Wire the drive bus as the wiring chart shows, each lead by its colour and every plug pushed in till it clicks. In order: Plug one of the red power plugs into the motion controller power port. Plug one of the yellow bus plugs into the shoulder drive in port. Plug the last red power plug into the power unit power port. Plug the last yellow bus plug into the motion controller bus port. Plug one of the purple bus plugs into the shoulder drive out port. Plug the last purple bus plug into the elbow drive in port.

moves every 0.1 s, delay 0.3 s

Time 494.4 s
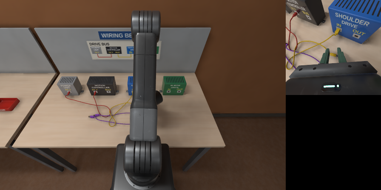C548 R492677398462572558586505550026e500545371 E500548

R498499499499519499500
R498499499499519499500
R499499499500519500500
R499499499500519500500
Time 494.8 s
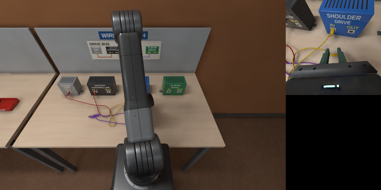C548 R491677398480573565597506524026e484544368 E500548

R499500499499519499500
R499500499499519499500
R499500498499519500500
R499500498499519500500
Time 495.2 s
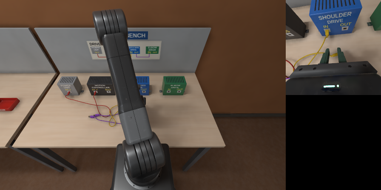C548 R490677398499574568600505496026e473542363 E500548

R499500498498519500500
R500500498498519500500
R500500498499519500500
R499500498499519500500
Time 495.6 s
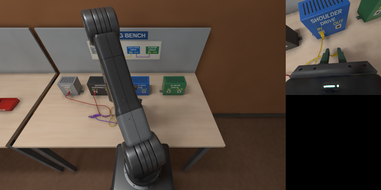C548 R489677397518575564595505468026e469540359 E500548

R499501498498519500500
R500501497498519500500
R500501497499519500500
R500500498499519500500
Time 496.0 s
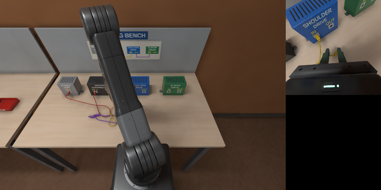C548 R489677397536576555582503442026e469539358 E500548

R500501498499519500500
R500501498499519500500
R500501497499519500500
R500500497499518500500
